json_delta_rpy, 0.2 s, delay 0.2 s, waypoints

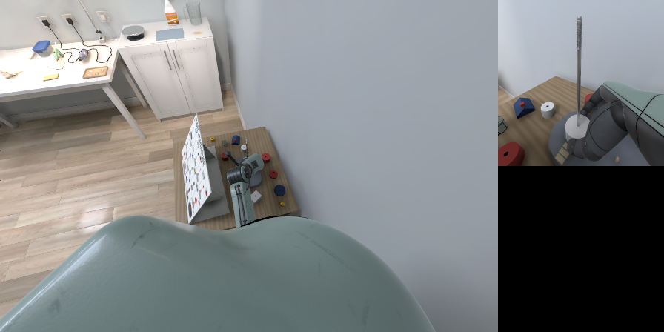R 513 348 811, 23 50 -84, 91 -42 0, 30, tips 20 21 148, 20 89 150, 8 52 83, -13 49 74. Base. Head 35 58. Camera 87 40 1609, 44 30 -85, 57 -82 0

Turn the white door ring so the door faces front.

{"arm": {"position": {"x": 0.0, "y": -0.1, "z": 0.0}, "rotation": {"roll": -0.3, "pitch": 0.4, "yaw": 9.3}, "grip": 0.13, "thumb": {"thumb_x": 0.9, "thumb_y": 13.5, "thumb_z": -1.9}, "index": {"index_x": 1.4, "index_y": -11.9, "index_z": -1.9}, "middle": {"middle_x": 0.0, "middle_y": 0.6, "middle_z": -5.4}, "ring": {"ring_x": 0.0, "ring_y": 1.4, "ring_z": -4.4}}, "base": {"forward": 0.4, "left": 0.0, "turn_left": 0.0}, "head": {"pan": -0.1, "tilt": 0.0}}
